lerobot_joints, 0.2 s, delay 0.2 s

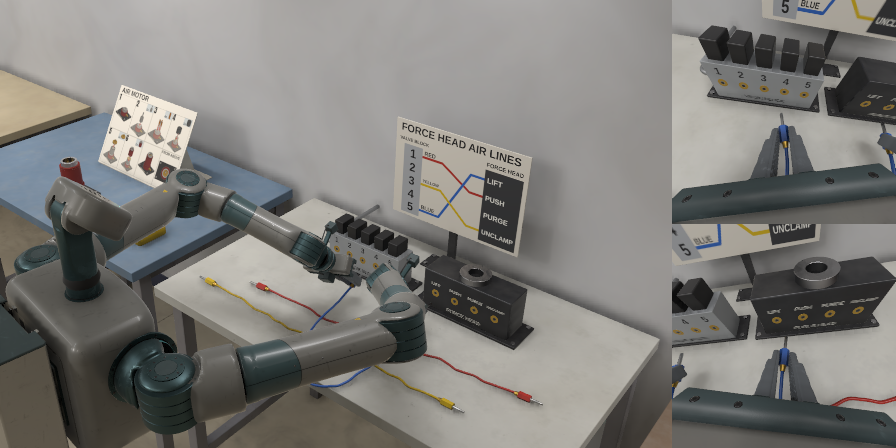R joints 93 25 -111 80 -126 43 85, 870 -117 72, 68 15 -72, -3 -97 -23, 17. L joints 92 19 -109 86 -133 64 108, 831 87 74, 69 7 -72, 32 -92 21, 17. Torso joints 695. Base. Camera -395 -1153 1273, 59 63 -51, 73 -68 1
{"right_j1.pos": 92.7, "right_j2.pos": 24.9, "right_j3.pos": -110.9, "right_j4.pos": 79.8, "right_j5.pos": -126.4, "right_j6.pos": 43.0, "right_j7.pos": 84.7, "right_grip.pos": 13, "left_j1.pos": 92.2, "left_j2.pos": 18.9, "left_j3.pos": -108.8, "left_j4.pos": 85.5, "left_j5.pos": -133.4, "left_j6.pos": 64.5, "left_j7.pos": 107.8, "left_grip.pos": 13, "t1.pos": 695.0, "forward.pos": 0.0, "left.pos": 0.0, "turn_left.pos": 0.0}

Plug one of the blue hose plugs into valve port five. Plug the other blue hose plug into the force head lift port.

{"right_j1.pos": 91.8, "right_j2.pos": 23.1, "right_j3.pos": -111.3, "right_j4.pos": 70.6, "right_j5.pos": -113.0, "right_j6.pos": 32.2, "right_j7.pos": 66.0, "right_grip.pos": 0, "left_j1.pos": 90.6, "left_j2.pos": 17.5, "left_j3.pos": -107.9, "left_j4.pos": 75.3, "left_j5.pos": -128.7, "left_j6.pos": 48.2, "left_j7.pos": 91.6, "left_grip.pos": 0, "t1.pos": 694.3, "forward.pos": 0.0, "left.pos": -0.1, "turn_left.pos": 0.0}
